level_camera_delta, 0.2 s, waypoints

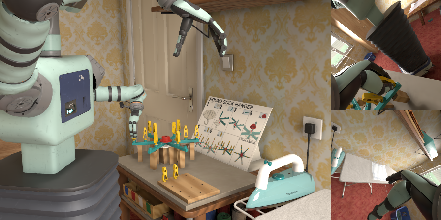R 73 29 760, 0 100 0, 98 0 -20, 81, tips 13 -10 103, 18 89 104, 3 90 105. L -155 421 1490, 0 100 0, 2 0 100, 7, tips 13 -30 104, 18 -49 105, 3 -49 105. Base. Camera 567, -1 20 98, 100 3 0

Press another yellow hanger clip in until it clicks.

R500500500500500500500 L500501500500500500501t500501500i500499500m500499500 B500500500
